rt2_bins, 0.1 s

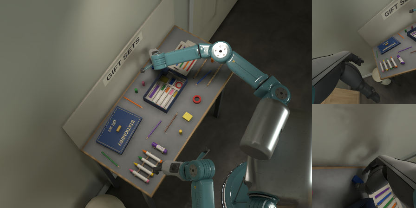R 706 -413 37, 0 0 -100, 42 -91 0, 19, tips 15 23 124, 15 70 125, 6 44 74. L 471 188 325, 0 0 -100, -100 0 0, 96, tips 15 12 123, 21 -106 124, 4 -106 125. Base. Camera 350 541 1799, 15 -38 -91, -97 -23 -7

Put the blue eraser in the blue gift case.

0 128 128 124 128 128 128 205 128 128 128 128 128 128 128 128 128 128 128 128 128 128 128 0 128 128 128 128 128 128 128 128 128 128 128 128
